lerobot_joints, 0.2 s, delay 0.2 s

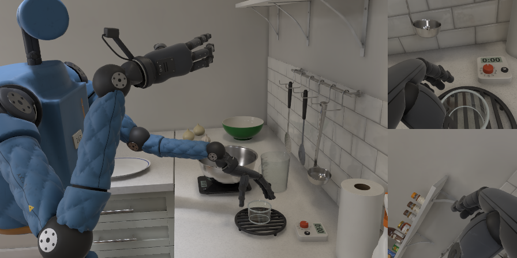R joints 36 40 2 137 -119 54 -72, 430 -179 646, 22 96 16, 97 -23 6, 96, tips 17 -13 122, 29 106 124, 6 107 125, -18 107 121. L joints 39 3 -30 56 10 -46 55, 660 84 88, 15 -42 -89, -95 -32 -1, 96, tips 17 13 122, 29 -106 123, 6 -107 125, -18 -107 121. Torso joints 588. Camera 418 -1027 702, 3 96 -29, 100 -5 -5
{"right_j1.pos": 36.5, "right_j2.pos": 39.8, "right_j3.pos": 1.6, "right_j4.pos": 136.9, "right_j5.pos": -119.4, "right_j6.pos": 53.7, "right_j7.pos": -71.9, "right_grip.pos": 100, "right_thumb_x.pos": 16.8, "right_thumb_y.pos": -12.7, "right_thumb_z.pos": 121.9, "right_index_x.pos": 29.1, "right_index_y.pos": 105.9, "right_index_z.pos": 123.5, "right_middle_x.pos": 5.6, "right_middle_y.pos": 107.0, "right_middle_z.pos": 124.6, "right_ring_x.pos": -18.0, "right_ring_y.pos": 106.8, "right_ring_z.pos": 121.1, "left_j1.pos": 39.4, "left_j2.pos": 2.9, "left_j3.pos": -30.1, "left_j4.pos": 55.7, "left_j5.pos": 9.7, "left_j6.pos": -45.9, "left_j7.pos": 54.7, "left_grip.pos": 100, "left_thumb_x.pos": 17.0, "left_thumb_y.pos": 12.5, "left_thumb_z.pos": 121.8, "left_index_x.pos": 29.1, "left_index_y.pos": -105.9, "left_index_z.pos": 123.2, "left_middle_x.pos": 5.6, "left_middle_y.pos": -107.1, "left_middle_z.pos": 124.7, "left_ring_x.pos": -18.0, "left_ring_y.pos": -107.4, "left_ring_z.pos": 121.1, "t1.pos": 587.8}

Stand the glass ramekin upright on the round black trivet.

{"right_j1.pos": 36.4, "right_j2.pos": 39.8, "right_j3.pos": 1.6, "right_j4.pos": 136.8, "right_j5.pos": -119.4, "right_j6.pos": 53.7, "right_j7.pos": -71.9, "right_grip.pos": 100, "right_thumb_x.pos": 16.8, "right_thumb_y.pos": -12.7, "right_thumb_z.pos": 121.9, "right_index_x.pos": 29.1, "right_index_y.pos": 105.9, "right_index_z.pos": 123.5, "right_middle_x.pos": 5.6, "right_middle_y.pos": 107.0, "right_middle_z.pos": 124.6, "right_ring_x.pos": -18.0, "right_ring_y.pos": 106.8, "right_ring_z.pos": 121.1, "left_j1.pos": 36.9, "left_j2.pos": 14.0, "left_j3.pos": -31.7, "left_j4.pos": 80.4, "left_j5.pos": 16.5, "left_j6.pos": -62.7, "left_j7.pos": 57.8, "left_grip.pos": 100, "left_thumb_x.pos": 17.1, "left_thumb_y.pos": 11.9, "left_thumb_z.pos": 122.1, "left_index_x.pos": 28.9, "left_index_y.pos": -105.2, "left_index_z.pos": 123.4, "left_middle_x.pos": 5.6, "left_middle_y.pos": -107.3, "left_middle_z.pos": 124.7, "left_ring_x.pos": -17.6, "left_ring_y.pos": -107.4, "left_ring_z.pos": 121.1, "t1.pos": 587.8}
